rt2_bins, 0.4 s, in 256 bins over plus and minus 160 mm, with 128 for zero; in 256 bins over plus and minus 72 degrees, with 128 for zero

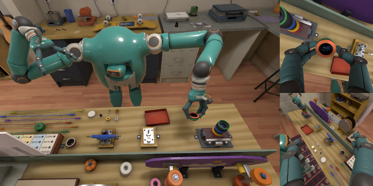R 277 -239 1214, 61 59 -53, 74 -67 10, 126, tips 0 -75 146, 12 74 147, -12 74 147. L 485 359 973, 38 -6 -92, 16 -98 13, 42, tips 0 30 145, 12 -30 146, -12 -30 147. Base. Camera 808 72 1543, -67 5 -74, 12 99 -4

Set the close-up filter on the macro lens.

0 128 128 128 128 128 128 0 128 128 128 128 128 128 128 128 128 153 198 147 132 161 174 199 128 128 128 128 128 128 128 128 128 128 128 128
